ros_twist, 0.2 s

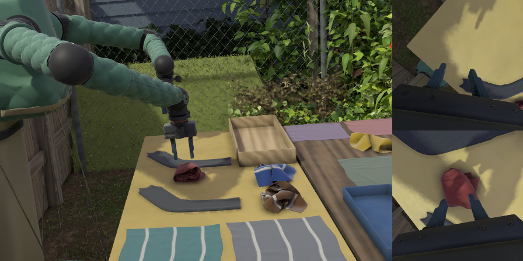R 653 -278 87, 4 0 -100, 100 -1 4, 47. L 560 169 142, -1 1 -100, 64 -77 -1, 50. Base. Camera 821 -2072 679, -6 96 -27, 100 4 -8

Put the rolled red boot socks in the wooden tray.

right_twist: {linear: {x: -0.062, y: 0.006, z: -0.046}, angular: {x: -0.02, y: -0.32, z: -0.11}}
right_gripper: {position: 0.051}
left_twist: {linear: {x: 0.000, y: 0.000, z: 0.000}, angular: {x: 0.00, y: 0.00, z: 0.00}}
left_gripper: {position: 0.050}
cmd_vel: {linear: {x: 0.000, y: 0.000}, angular: {z: 0.00}}
